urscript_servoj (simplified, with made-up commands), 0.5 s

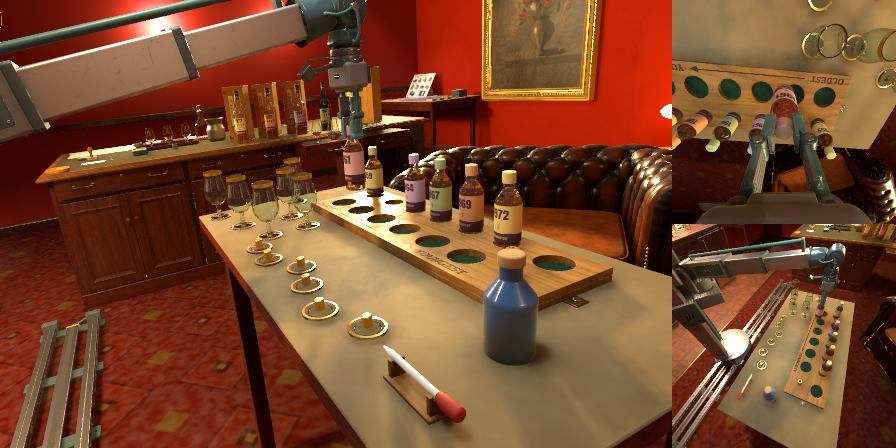R joints 49 101 210 194 0 -102 -3, 603 -641 203, -1 1 -100, 72 69 0, 19. Torso joints 575. Base. Camera -310 -791 309, 93 21 -31, 19 -98 -9
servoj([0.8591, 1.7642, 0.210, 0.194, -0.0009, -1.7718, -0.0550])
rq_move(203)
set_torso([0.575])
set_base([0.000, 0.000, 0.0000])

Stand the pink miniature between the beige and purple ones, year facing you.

servoj([0.8394, 1.7070, 0.261, 0.246, 0.0005, -1.7121, -0.1058])
rq_move(255)
set_base([0.000, 0.000, -0.0001])
